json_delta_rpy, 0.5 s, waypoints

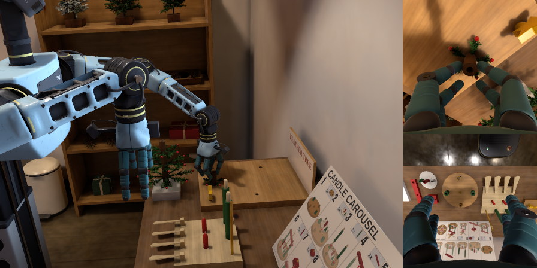R 376 -328 356, 0 0 -100, 0 100 0, 112, tips 19 -66 131, 19 66 131, -19 66 131, -19 -66 131. L 556 183 70, 0 0 -100, -71 -71 0, 22, tips 19 19 131, 19 -19 131, -19 -19 131, -19 19 131. Base. Camera 489 -1039 752, 3 92 -39, 100 -6 -5

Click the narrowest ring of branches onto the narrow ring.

{"right": {"position": {"x": 0.1, "y": 0.0, "z": -0.1}, "rotation": {"roll": 0.0, "pitch": 0.1, "yaw": 0.0}}, "left": {"position": {"x": 0.1, "y": 0.1, "z": 0.2}, "grip": 0.00, "thumb": {"thumb_x": 0.0, "thumb_y": -16.0, "thumb_z": -6.2}, "index": {"index_x": 0.0, "index_y": 24.1, "index_z": -9.9}, "middle": {"middle_x": 0.0, "middle_y": 23.8, "middle_z": -10.1}, "ring": {"ring_x": 0.0, "ring_y": -23.8, "ring_z": -10.1}}}
